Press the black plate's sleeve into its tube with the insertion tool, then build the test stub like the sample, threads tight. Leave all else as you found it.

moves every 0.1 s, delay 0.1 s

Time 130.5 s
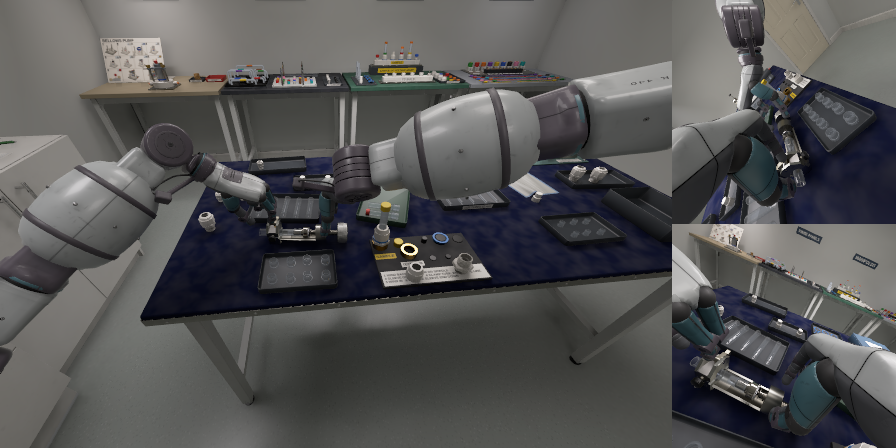C540 R493613384483598506497493600027t523524653i522587655m509556578e605519320 L449610381509596525401510495017t521468653i523416655m509445593e368596280 E499540

R526499498516501489500t499494500i499510500m500498509e507499496 L500515498
R522504499513501491500i499508500m500498509e504501498 L500515501
R514502499509501494500i500505500m500500507 L500513500
R507502498505500496500m500500505 L499517500i500499500
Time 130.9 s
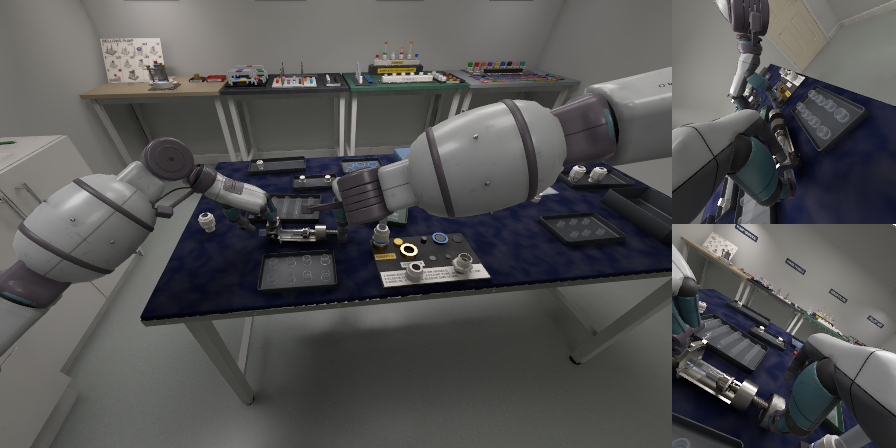C540 R503611384496596527496473596036t522518653i521597655m509554588e608517317 L449614379508596527401510495017t521468653i523416655m509445593e366598276 E499540

R503502500502500498500m500501503 L500521500
L500522500
hold
hold
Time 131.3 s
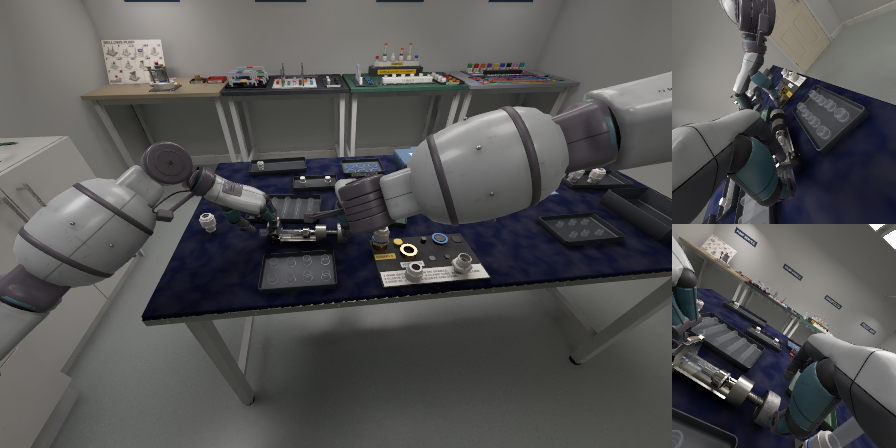C540 R504611384498595531496469595038t522518653i521598655m509555592e609518318 L449615380511595528401512495017t521468653i523416654m509445593e366600276 E499540

hold
Li500499501
hold
R500503503 Li500499502
R499504504
hold
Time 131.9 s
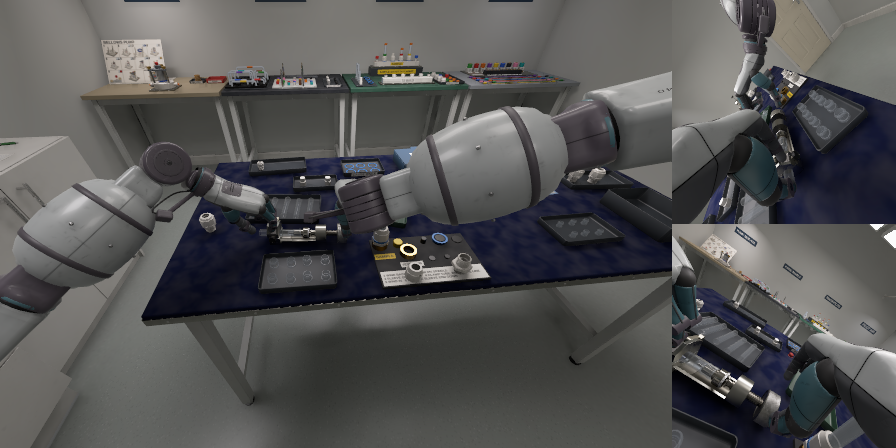C540 R504612384498595531496469595038t522517653i521598655m509555592e609518318 L449615380511595528401513495017t521468653i523416655m509445593e366600276 E499540

hold
R500504503
R500512503500501500500
R499521502500502500500e493512506
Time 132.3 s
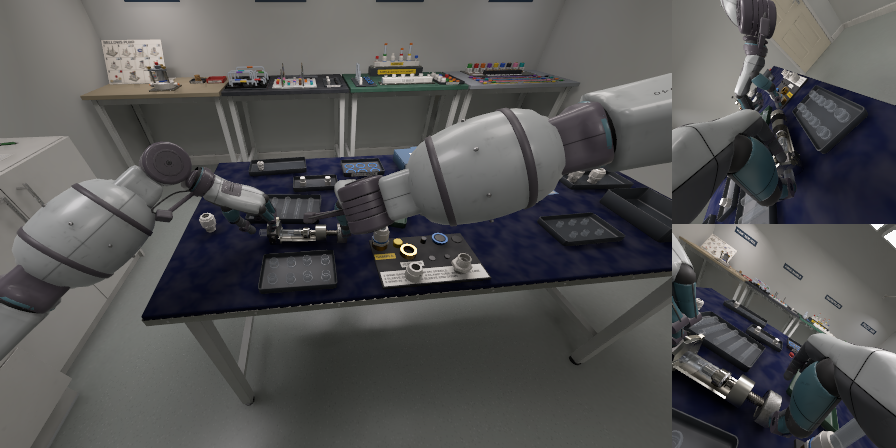C540 R504612384498595531496469595038t522517653i521598655m509555592e609518318 L449615380511595528401513495017t521468653i523416655m509445593e366600275 E499540

R499525501e493512506
R499523502500501500500e494512505 Li500498501
R500516502
R500506503500501500500 Li500498500
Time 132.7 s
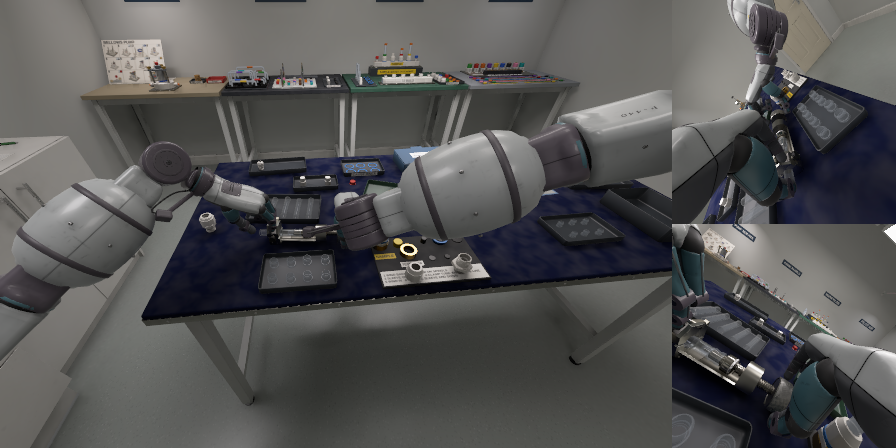C540 R504621384499595531498469595039t522517653i521598655m509555592e606523320 L449614380511595528401513495017t521468653i523416655m509445593e366600275 E499540

hold
Li500497500
Rt500502500i500498500
R500502501504500499500t499505500i500495500 Li500498501
R500503500507500500500t499501500i500495500
